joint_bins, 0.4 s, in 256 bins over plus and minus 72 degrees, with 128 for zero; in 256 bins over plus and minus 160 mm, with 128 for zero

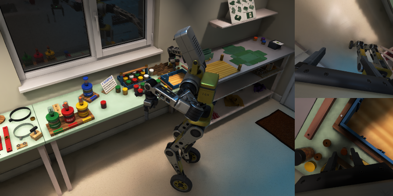R joints 64 64 -77 33 -98 85 -43, 359 -658 47, -24 -6 -97, -23 97 0, 42. L joints 52 121 -29 126 -59 99 -162, 222 412 335, 0 0 -100, 0 -100 0, 110. Torso joints 412. Base. Camera -160 1435 1307, 29 -73 -62, -93 -38 1

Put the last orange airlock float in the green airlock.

127 128 128 127 129 127 128 97 128 128 128 128 128 128 128 255 128 128 128 128
